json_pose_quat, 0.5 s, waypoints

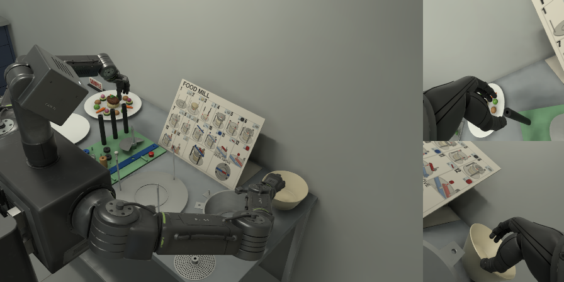R 712 -218 94, 47 9 -88, 86 15 48, 40, tips 13 13 105, 20 65 105, 5 65 105, -8 34 56, -18 33 50. L 639 495 200, 0 0 -100, -90 -43 0, 39, tips 13 -14 105, 18 -65 105, 3 -66 105, -10 -66 102, -23 -68 92. Base. Camera -223 -688 1063, 62 50 -60, 66 -75 5
{"right": {"position": [0.712, -0.218, 0.094], "rotation": [0.159, 0.622, 0.743, 0.191], "gripper": 0.040, "thumb": [0.013, 0.013, 0.105], "index": [0.020, 0.065, 0.105], "middle": [0.005, 0.065, 0.105], "ring": [-0.008, 0.034, 0.056], "little": [-0.018, 0.033, 0.050]}, "left": {"position": [0.639, 0.495, 0.200], "rotation": [0.001, 0.844, -0.536, -0.001], "gripper": 0.039, "thumb": [0.013, -0.014, 0.105], "index": [0.018, -0.065, 0.105], "middle": [0.003, -0.066, 0.105], "ring": [-0.010, -0.066, 0.102], "little": [-0.023, -0.068, 0.092]}, "base": [0.000, 0.000, 0.000]}

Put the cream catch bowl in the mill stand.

{"right": {"position": [0.704, -0.231, 0.102], "rotation": [0.157, 0.611, 0.750, 0.197], "thumb": [0.012, 0.013, 0.105], "middle": [0.005, 0.066, 0.105]}, "left": {"position": [0.638, 0.496, 0.200], "thumb": [0.013, -0.013, 0.105], "index": [0.018, -0.066, 0.106], "middle": [0.003, -0.066, 0.106], "little": [-0.023, -0.067, 0.092]}}
